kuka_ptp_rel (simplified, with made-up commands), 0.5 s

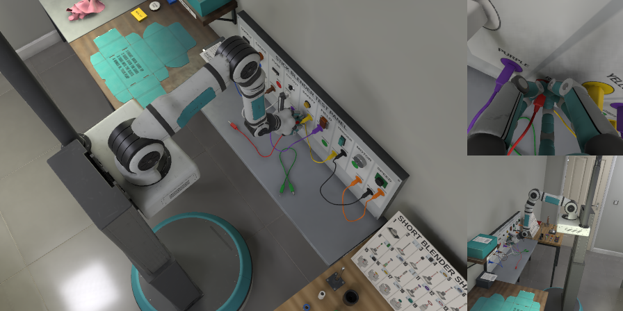R joints 3 73 105 6 -49 108, 657 -47 147, 77 -12 -63, -34 -91 -24, 5, tips 0 -8 144, 4 0 141, 6 8 145, -3 13 146, -10 -8 146. Torso joints 956. Base. Camera -69 -649 1692, 25 38 -89, 75 -66 -7

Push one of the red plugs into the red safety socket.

PTP_REL {A1 -0.60, A2 6.27, A3 0.07, A4 0.39, A5 -19.50, A6 0.96}
GRIP(40.7)
SET_thumb({thumb_x 0.0, thumb_y -46.7, thumb_z 27.2})
SET_index({index_x 53.9, index_y -18.1, index_z 41.9})
SET_middle({middle_x 34.6, middle_y 47.3, middle_z 45.0})
SET_ring({ring_x -37.8, ring_y 51.1, ring_z 45.8})
SET_little({little_x -60.7, little_y -19.9, little_z 44.9})
